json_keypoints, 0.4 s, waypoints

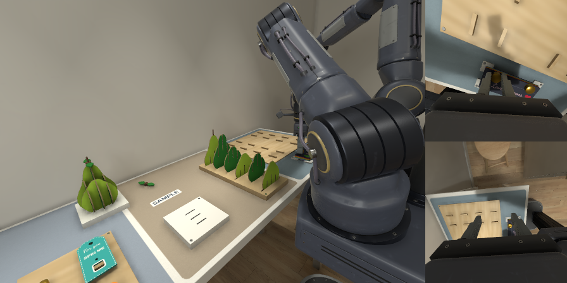R 380 -433 206, 0 0 -100, -100 0 0, 67. L 318 -198 28, 0 0 -100, 30 -95 0, 22. Base. Camera -4 543 343, 72 -61 -32, -66 -74 -8
{"right": {"points": [379.8, -432.4, 325.8, 423.6, -432.7, 206.0, 336.7, -433.1, 205.7]}, "left": {"points": [318.4, -197.6, 148.4, 324.8, -217.5, 28.4, 312.1, -177.5, 28.4]}, "base": [0.0, 0.0, 0.000]}

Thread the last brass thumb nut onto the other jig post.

{"right": {"points": [379.9, -432.6, 325.8, 423.7, -432.8, 205.9, 336.8, -433.3, 205.7]}, "left": {"points": [318.4, -198.2, 147.7, 309.9, -210.9, 27.7, 327.0, -185.5, 27.7]}, "base": [0.0, 0.1, 0.000]}
